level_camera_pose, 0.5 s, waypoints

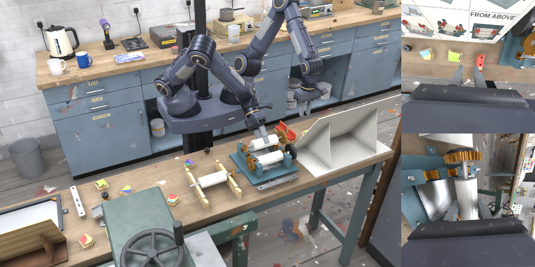R 227 847 1151, 29 67 -68, 26 -74 -62, 43. L 433 807 1310, 0 100 0, -93 0 -37, 24. Base. Camera 964, -3 57 82, 100 5 0
R557712538529567432526426438043 L608702577500600500407500463024 B500500500

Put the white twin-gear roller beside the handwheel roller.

R557717537529567432525425438033
